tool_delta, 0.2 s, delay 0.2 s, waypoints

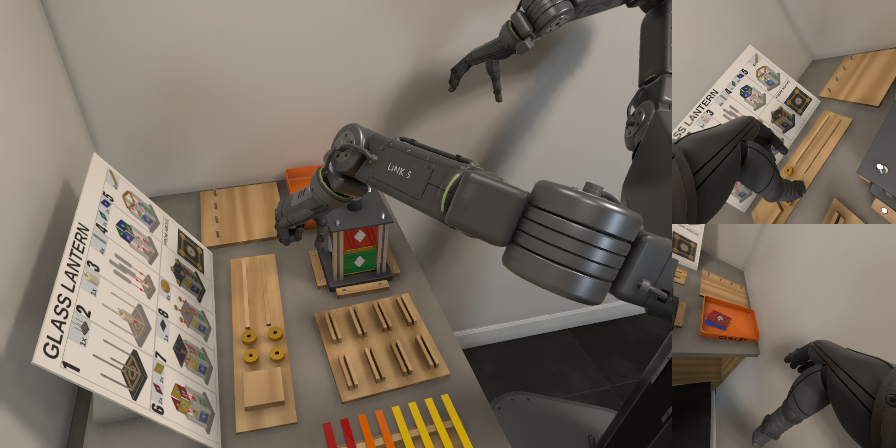R 283 444 961, 0 100 -1, -85 0 53, 81, tips 13 -10 103, 18 89 104, 3 90 105, -11 90 102, -24 88 86. L -61 525 593, 0 100 1, 99 0 -11, 25, tips 13 -11 104, 13 -62 105, 5 -37 61, -8 -34 55, -18 -33 50. Base. Camera 695, -1 64 77, 100 1 0

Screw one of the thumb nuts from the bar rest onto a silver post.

R500500500500500500500 L455474540500500520499t500497500i500502500m500500500r500500500l500500501 B500500500
